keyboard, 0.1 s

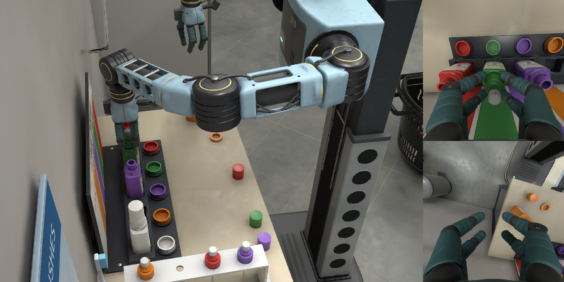R -58 789 1358, 0 100 0, 44 0 -90, 28, tips 19 -22 131, 19 22 131, -19 22 131, -19 -22 131. L -213 852 984, 0 100 0, 15 0 -99, 21, tips 19 18 131, 19 -19 131, -19 -18 131, -19 18 131. Base. Camera 1789, 0 66 75, 100 0 0

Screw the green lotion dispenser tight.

L> d1 q3 x9 thumb 0 -1 0 ring 0 -1 0
